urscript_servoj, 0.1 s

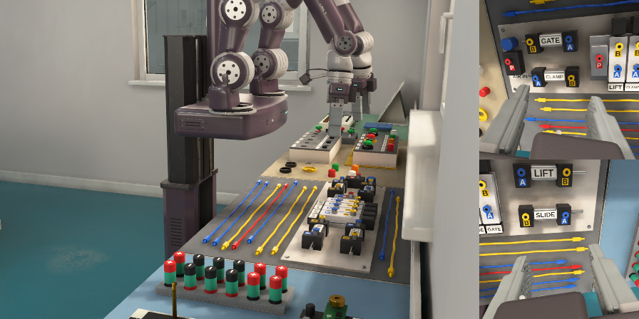R joints -7 6 19 124 -15 34 9, 339 -186 313, -3 -15 -99, 19 -97 14, 60. L joints -12 8 21 118 -21 33 14, 376 167 312, 6 19 -98, -27 -94 -20, 60. Torso joints 839. Base. Camera 519 -1537 559, -30 92 -23, 95 31 0
servoj([-0.1246, 0.1082, 0.3333, 2.1610, -0.2548, 0.5983, 0.1543]) # right
rq_move(92) # right
servoj([-0.2121, 0.1457, 0.3698, 2.0522, -0.3730, 0.5839, 0.2437]) # left
rq_move(92) # left
set_torso([0.839])
set_base([0.000, 0.000, 0.0000])

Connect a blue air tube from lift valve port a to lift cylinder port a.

servoj([-0.1008, 0.2520, 0.3220, 2.1240, -0.3862, 0.4844, 0.1430]) # right
rq_move(125) # right
servoj([-0.1367, 0.2200, 0.4538, 2.0055, -0.6294, 0.4464, 0.2703]) # left
rq_move(125) # left
set_torso([0.838])
